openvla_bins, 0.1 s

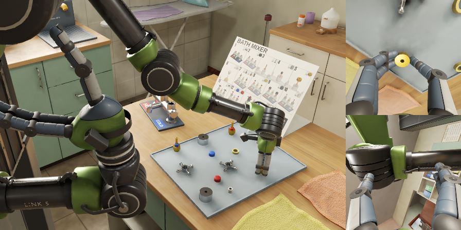R -191 -50 464, -72 -56 -41, -69 64 33, 126, tips 0 -75 146, 12 74 147, -12 74 147. L 300 176 1179, 0 85 53, 32 -50 80, 23, tips 0 20 145, 12 -20 146, -12 -21 147. Base. Camera 1666, 0 -85 -53

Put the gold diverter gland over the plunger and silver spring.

128 128 128 128 128 128 255 128 128 128 128 128 128 128 128 128 123 115 127 128 126 127 16 128 128 128 128 128 128 128 128 128 128 128 128
